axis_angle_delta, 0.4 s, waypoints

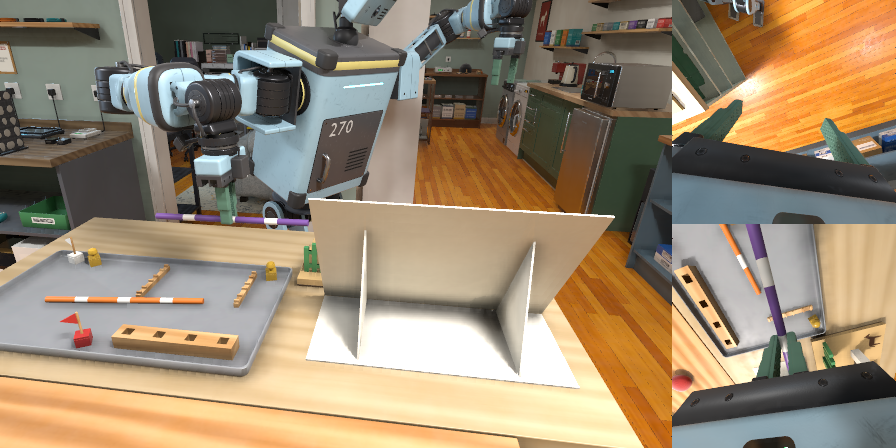R 270 -547 1034, 4 2 -100, -53 85 0, 11. L 346 430 1230, 0 0 -100, 0 100 0, 110. Base. Camera 918 -953 1339, -62 67 -40, 73 68 1

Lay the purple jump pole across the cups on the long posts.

right position: 10.3 10.4 2.3; rotation: 0.23 -0.08 0.97 1.8; gripper: 0.0
left position: 0.0 0.0 0.0
base: 0.0 0.0 0.0
